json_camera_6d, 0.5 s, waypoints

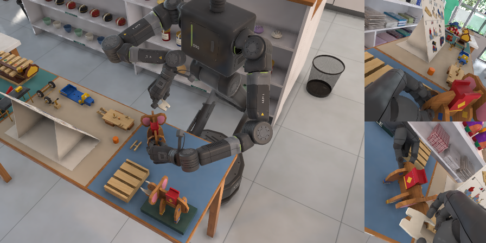R -98 -81 1423, -10 52 85, -61 64 -47, 23, tips 17 20 107, 17 72 108, 6 45 63, -10 43 56, -22 42 51. L -109 94 1356, -16 -26 95, 98 -15 12, 4, tips 15 -37 124, 24 -55 126, 6 -56 125, -10 -43 56, -22 -41 51. Base. Camera 1149, 0 -67 -74
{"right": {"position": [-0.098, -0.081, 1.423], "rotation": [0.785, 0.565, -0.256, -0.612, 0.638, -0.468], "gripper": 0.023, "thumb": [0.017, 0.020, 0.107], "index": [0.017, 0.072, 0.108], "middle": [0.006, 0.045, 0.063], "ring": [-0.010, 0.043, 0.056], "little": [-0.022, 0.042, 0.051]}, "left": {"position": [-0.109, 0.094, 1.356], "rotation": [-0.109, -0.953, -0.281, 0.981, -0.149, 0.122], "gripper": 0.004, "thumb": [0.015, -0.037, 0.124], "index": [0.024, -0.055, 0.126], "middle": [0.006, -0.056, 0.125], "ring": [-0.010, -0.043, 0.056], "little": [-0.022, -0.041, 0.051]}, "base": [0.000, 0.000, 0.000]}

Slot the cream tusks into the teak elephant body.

{"right": {"position": [-0.133, -0.104, 1.450], "rotation": [0.373, 0.825, -0.424, -0.926, 0.299, -0.232], "gripper": 0.008, "thumb": [0.018, 0.037, 0.101], "index": [0.020, 0.055, 0.101], "middle": [0.006, 0.045, 0.063], "ring": [-0.010, 0.043, 0.056], "little": [-0.021, 0.042, 0.051]}, "left": {"position": [-0.109, 0.094, 1.357], "rotation": [-0.109, -0.954, -0.281, 0.981, -0.148, 0.122], "gripper": 0.000, "thumb": [0.017, -0.055, 0.118], "index": [0.021, -0.044, 0.122], "middle": [0.005, -0.049, 0.122], "ring": [-0.010, -0.043, 0.056], "little": [-0.021, -0.041, 0.051]}, "base": [0.000, 0.000, 0.000]}
